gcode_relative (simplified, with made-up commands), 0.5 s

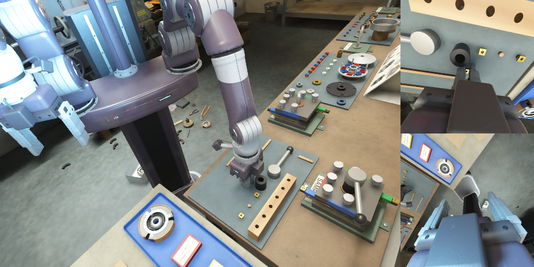R 330 -209 329, 0 0 -100, -34 -94 0, 94. L 448 178 20, -1 0 -100, 36 -93 -1, 12. Base. Camera 790 -48 613, -71 23 -67, 45 88 -16

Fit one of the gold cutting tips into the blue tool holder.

T2 G91 G1 X-4.9 Y5.3 Z33.2 A0.0 B0.0 C5.5 S0.0
